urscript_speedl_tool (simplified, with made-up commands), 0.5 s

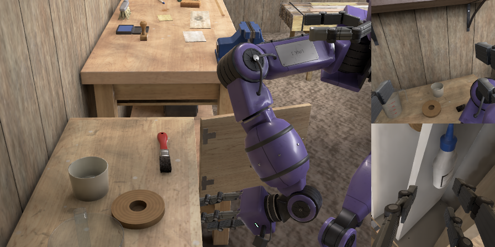R 58 711 807, -84 45 31, -51 -85 -14, 55. L 212 185 726, -98 7 19, 19 -10 98, 128. Camera 1423, 0 48 88, 100 0 0

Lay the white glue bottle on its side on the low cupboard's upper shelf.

right: speedl(in_tool([-0.021, -0.021, -0.069, 0.00, 0.00, 0.00]), a=5)
right: rq_move(145)
left: speedl(in_tool([0.000, 0.000, 0.000, 0.00, 0.00, 0.00]), a=5)
left: rq_move(0)
